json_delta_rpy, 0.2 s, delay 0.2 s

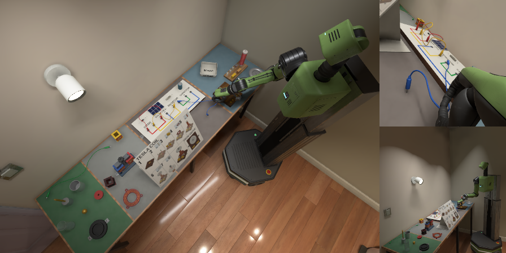R 368 -270 71, 13 3 -99, 93 -34 11, 0, tips 18 39 107, 19 50 108, 6 45 63, -10 43 56. Base. Camera 702 442 1238, -9 -43 -90, -98 18 1

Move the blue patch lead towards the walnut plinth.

{"arm": {"position": {"x": -10.9, "y": -12.5, "z": -12.9}, "rotation": {"roll": -0.4, "pitch": 1.1, "yaw": -0.5}}}
